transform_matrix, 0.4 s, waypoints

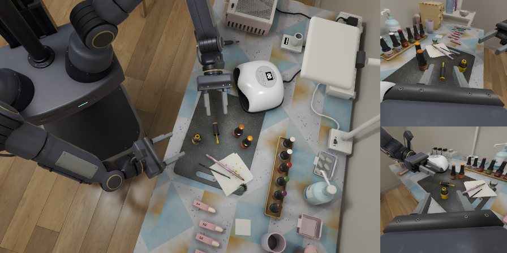R 461 273 104, -9 94 -33, 100 9 0, 62. L 410 454 82, 87 -32 -38, -34 -94 0, 46. Camera 701 170 1017, -28 18 -94, 45 89 4
right matrix: -0.029 0.996 -0.086 0.461 0.333 0.091 0.939 0.273 0.943 -0.001 -0.334 0.104; gripper: 0.062
left matrix: 0.358 -0.343 0.868 0.410 -0.126 -0.939 -0.319 0.454 0.925 0.004 -0.380 0.082; gripper: 0.046

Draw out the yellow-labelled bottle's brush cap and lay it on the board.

right matrix: -0.038 0.996 -0.076 0.460 0.334 0.084 0.939 0.274 0.942 0.010 -0.336 0.104
left matrix: 0.355 -0.337 0.872 0.391 -0.131 -0.942 -0.310 0.460 0.926 -0.005 -0.378 0.105
